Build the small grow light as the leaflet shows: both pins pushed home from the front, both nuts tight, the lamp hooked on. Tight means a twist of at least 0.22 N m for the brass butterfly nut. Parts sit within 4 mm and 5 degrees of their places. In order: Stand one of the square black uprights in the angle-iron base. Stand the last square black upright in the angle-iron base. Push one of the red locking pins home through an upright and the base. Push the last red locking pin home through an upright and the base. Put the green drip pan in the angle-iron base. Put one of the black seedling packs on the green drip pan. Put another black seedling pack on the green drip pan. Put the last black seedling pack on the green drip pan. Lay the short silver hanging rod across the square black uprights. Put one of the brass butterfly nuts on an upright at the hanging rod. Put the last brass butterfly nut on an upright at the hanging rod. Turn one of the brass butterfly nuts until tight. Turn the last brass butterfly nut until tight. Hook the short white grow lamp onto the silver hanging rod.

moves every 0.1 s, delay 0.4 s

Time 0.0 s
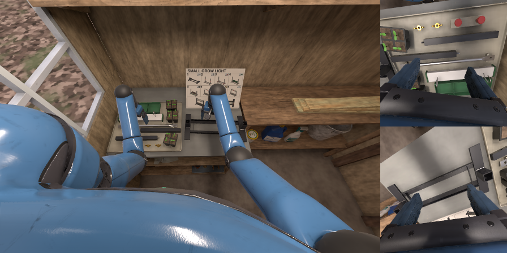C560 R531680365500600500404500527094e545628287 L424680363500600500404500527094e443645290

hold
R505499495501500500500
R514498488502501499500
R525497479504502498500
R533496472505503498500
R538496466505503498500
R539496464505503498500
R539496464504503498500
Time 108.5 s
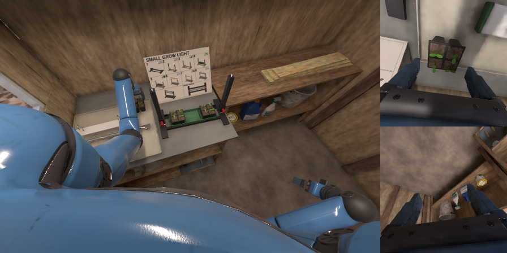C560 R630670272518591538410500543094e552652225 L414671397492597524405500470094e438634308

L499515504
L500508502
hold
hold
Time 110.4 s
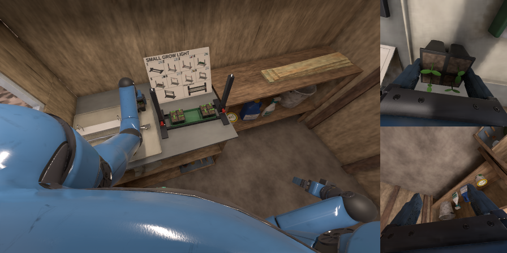C560 R630670272518591538410500543094e552652225 L413687401492596525405500470086e438633309

L499470500
L500475500
L500485500
L500495500
hold
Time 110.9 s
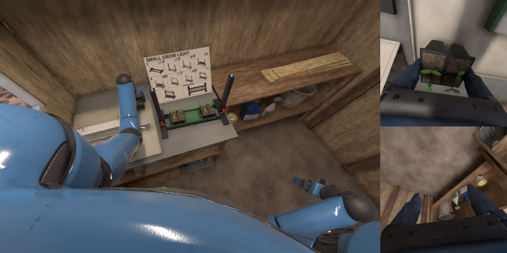C560 R630670272518591538410500543094e552652224 L413680401492596525405500470086e438633309

hold
L506490498500504499500
L512479497501507499500
L519468496503511498500
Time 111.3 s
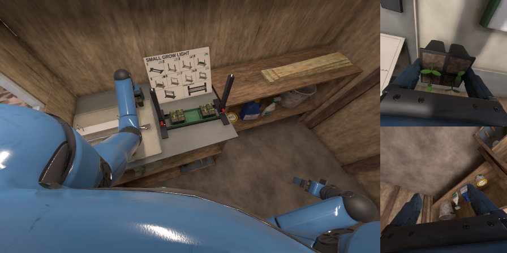C560 R630670272518591538410500543094e552652225 L413675401492596525405500470086e438632310

L525460497504515497500
L528457500503517498500
L530458504503517499500
L532462506503518499500
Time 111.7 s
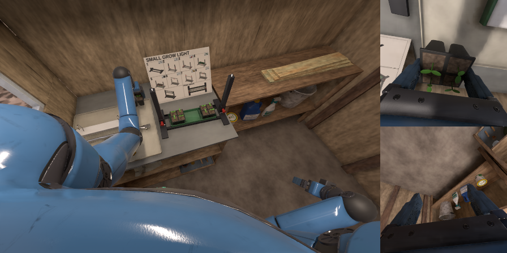C560 R630670272518591538410500543094e552652224 L417669400495596527403501477086e438633310

L535465508503518499500
L538470509502518499500
L542474510502518500500
L546479508501518501500
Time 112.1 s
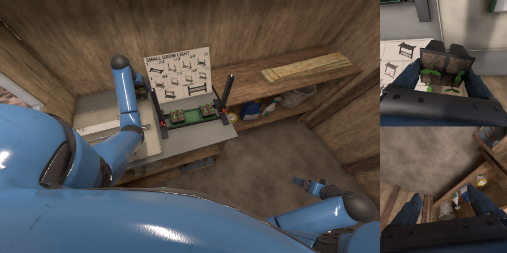C560 R630670272518591538410500543094e552652225 L429650401505594532400504502086e440632312

L548483507501518501500
L551488504501517501500
L552494501501517502500
L551500498501518502500
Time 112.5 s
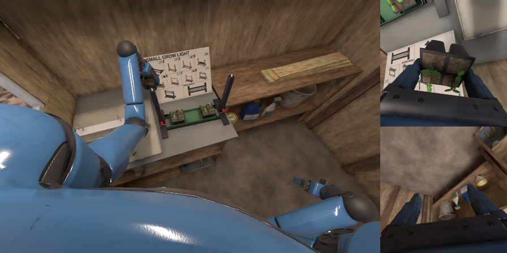C560 R630670272518591538410500543094e552652225 L447638405514593533405504530086e444627318

L550505495500518502500
L548511491499517502500
L546516487499517502500
L541523483499518502500
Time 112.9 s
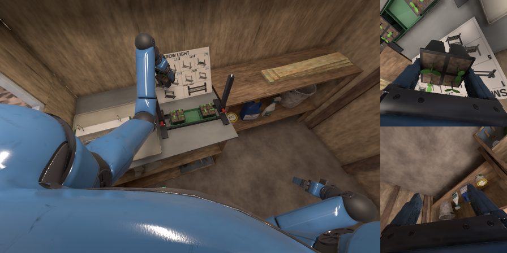C560 R630670272518591538410500543094e552652224 L470634406520594529416501555086e454623322

L535528480499518502500
L529533478499517502500
L523538475499517502500
L517541474499516501500
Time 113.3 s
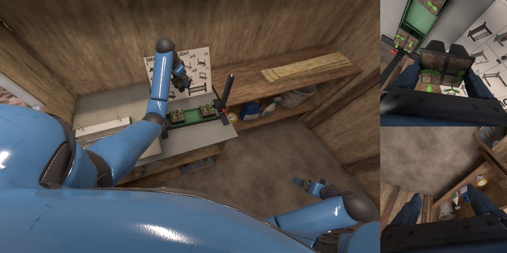C560 R630670272518591538410500543094e552652224 L491640402523595522434499575086e463623321

L511542473499515501500
L505541475499514501500
L501539478499512501500
L500532486499507501500
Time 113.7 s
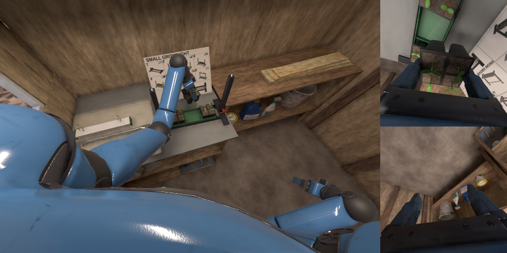C560 R630670272518591538410500543094e552652225 L503656392525596513457499590086e468629314

L500524495
L500512500
hold
hold
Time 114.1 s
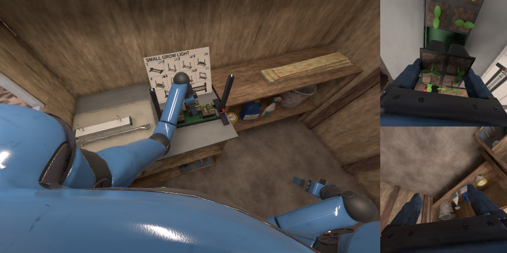C560 R630670272518591538410500543094e552652225 L505675382525596507475500597086e467636304

hold
hold
L499508499
L498516499500500499500
L498517499
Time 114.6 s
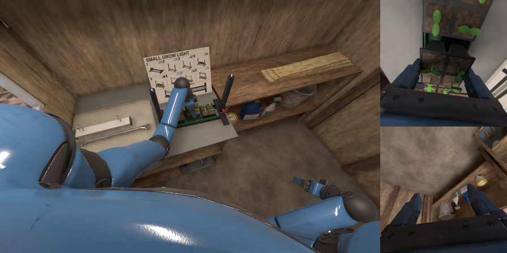C560 R630670272518591538410500543094e552652224 L505679381525597507476500597086e467637303

L499513500500500500514
L500506500
hold
hold
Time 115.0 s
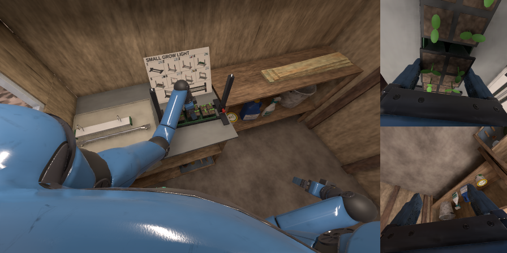C560 R630670272518591538410500543094e552652225 L504684381526596506476500597086e466638302

L500500500
hold
hold
L496486499
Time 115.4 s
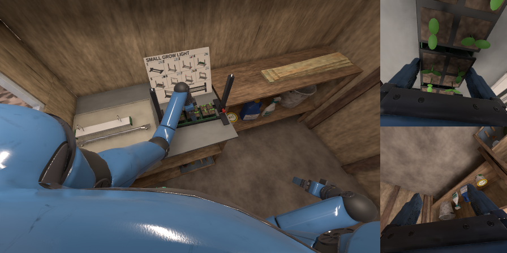C560 R630670272518591538410500543094e552652225 L504687381526596506476500597094e466638302

L493472498500499500460
L490465495502499501460
L487464489505499501460
L481470477508498502500
L475479465510497502460
L471488458508497501460
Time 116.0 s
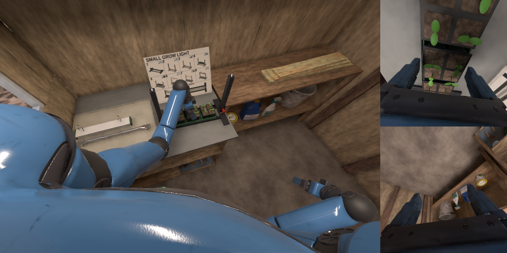C560 R630670272518591538410500543094e552652225 L503681381526596507475500597094e465638301

L468496457505498500467
L466502458502499499500
L464506461500500498500
L461510465499501497500
